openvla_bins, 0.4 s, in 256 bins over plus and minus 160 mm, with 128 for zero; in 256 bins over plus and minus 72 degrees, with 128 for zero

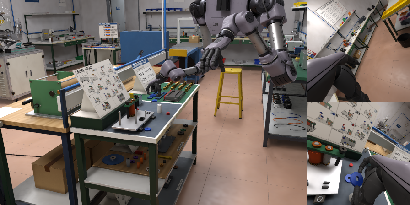R 2 -38 1799, -3 97 26, -69 -20 69, 21, tips 16 22 108, 23 71 109, 5 44 66, -12 42 59, -27 39 53. L 246 -137 1178, 1 100 9, 85 -6 53, 96, tips 15 12 123, 26 -105 124, 5 -106 125, -16 -106 122, -40 -102 103. Base. Camera 1424, -2 -95 -30

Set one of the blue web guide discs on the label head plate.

88 134 65 128 120 126 16 128 128 128 128 128 128 128 128 128 128 128 128 128 128 128 128 128 128 128 128 128 255 128 128 128 128 128 128 128 128 128 128 128 128 128 128 128 128 128 128
